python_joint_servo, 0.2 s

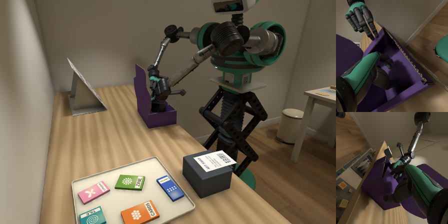R joints -66 114 32 109 21 31 18, 431 -163 84, 45 42 -79, -9 90 43, 66, tips 15 7 125, 24 91 125, 6 85 125, -10 40 66, -21 39 60. L joints 105 14 -138 82 -13 25 87, 476 -25 19, 13 -3 -99, 16 99 -1, 42, tips 15 -18 125, 24 -75 126, 6 -75 125, -10 -40 66, -22 -39 59. Torso joints 294. Base. Camera 858 893 475, -40 -83 -39, -90 43 1
right.servo_j([-1.157, 1.985, 0.553, 1.908, 0.373, 0.549, 0.314])
right.gripper.move(0.066)
right.move_thumb(0.015, 0.007, 0.125)
right.move_index(0.024, 0.091, 0.125)
right.move_middle(0.006, 0.085, 0.125)
right.move_ring(-0.010, 0.040, 0.066)
right.move_little(-0.021, 0.039, 0.060)
left.servo_j([1.832, 0.239, -2.414, 1.436, -0.229, 0.428, 1.521])
left.gripper.move(0.042)
left.move_thumb(0.015, -0.018, 0.125)
left.move_index(0.024, -0.075, 0.126)
left.move_middle(0.006, -0.075, 0.125)
left.move_ring(-0.010, -0.040, 0.066)
left.move_little(-0.022, -0.039, 0.059)
torso.move(0.294)
base.move(0.000, 0.000, 0.000)

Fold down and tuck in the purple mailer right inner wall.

right.servo_j([-1.173, 2.087, 0.521, 1.827, 0.487, 0.629, 0.234])
right.gripper.move(0.061)
right.move_thumb(0.015, 0.009, 0.125)
right.move_index(0.024, 0.085, 0.125)
right.move_middle(0.006, 0.083, 0.125)
right.move_ring(-0.011, 0.040, 0.066)
left.servo_j([1.822, 0.226, -2.426, 1.428, -0.236, 0.425, 1.522])
left.move_thumb(0.015, -0.019, 0.125)
left.move_index(0.025, -0.077, 0.126)
left.move_little(-0.021, -0.039, 0.059)
